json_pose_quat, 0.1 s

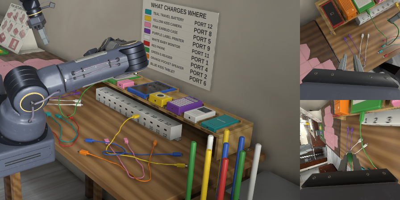R 495 169 174, -6 77 -64, 18 -62 -76, 16. L 451 439 262, 28 -20 -94, -58 -82 0, 20. Base. Camera -403 -1260 696, 62 70 -35, 76 -65 5
{"right": {"position": [0.495, 0.169, 0.174], "rotation": [0.424, -0.900, -0.096, -0.013], "gripper": 0.016}, "left": {"position": [0.451, 0.439, 0.262], "rotation": [0.053, 0.938, -0.299, 0.165], "gripper": 0.020}, "base": [0.000, 0.000, 0.000]}

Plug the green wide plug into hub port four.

{"right": {"position": [0.510, 0.163, 0.138], "rotation": [0.279, -0.955, -0.071, -0.065], "gripper": 0.000}}
